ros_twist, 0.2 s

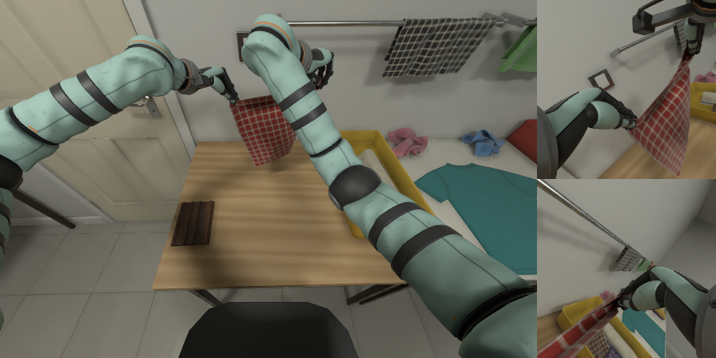R 607 -124 394, 41 -29 -86, 36 -82 45, 0, tips 12 39 104, 18 44 106, 3 37 105. L 594 91 357, 17 -46 -87, -92 24 -30, 0, tips 12 -38 105, 19 -43 106, 3 -38 105. Base. Head 0 46. Camera 115 2 614, 64 0 -77, 0 -100 0

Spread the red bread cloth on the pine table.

right_twist: {linear: {x: 0.019, y: -0.005, z: -0.034}, angular: {x: 0.08, y: 0.00, z: 0.07}}
right_gripper: {position: 0.000}
right_thumb: {thumb_x: 0.000, thumb_y: 0.000, thumb_z: 0.000}
right_index: {index_x: 0.000, index_y: 0.000, index_z: 0.000}
right_middle: {middle_x: 0.000, middle_y: 0.000, middle_z: 0.000}
left_twist: {linear: {x: 0.043, y: 0.009, z: 0.038}, angular: {x: 0.33, y: 0.13, z: 0.35}}
left_gripper: {position: 0.000}
left_thumb: {thumb_x: 0.000, thumb_y: 0.000, thumb_z: 0.000}
left_index: {index_x: 0.000, index_y: 0.000, index_z: 0.000}
left_middle: {middle_x: 0.000, middle_y: 0.000, middle_z: 0.000}
cmd_vel: {linear: {x: 0.000, y: 0.000}, angular: {z: 0.00}}
head: {pan: 0.00, tilt: 0.00}
